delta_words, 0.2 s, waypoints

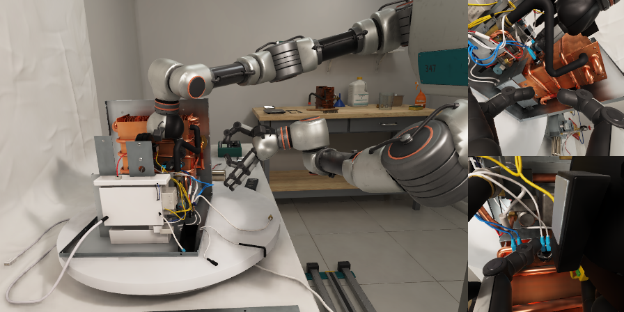R -194 230 793, -17 97 16, -98 -16 -8, 9, tips 0 -14 144, 23 79 145, 0 12 146, -23 78 145. L -33 196 807, -96 20 18, -6 -81 59, 27, tips 0 23 129, 23 -102 130, 0 -22 131, -23 -102 129. Base. Camera 475, -1 26 97, 100 3 0

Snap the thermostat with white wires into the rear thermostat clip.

R away 1 tipaway 0 close 9t500527485i500500499m500460473r500500500 L right 0 open 1t500500500i500501500m500500500r500500500 B500500500
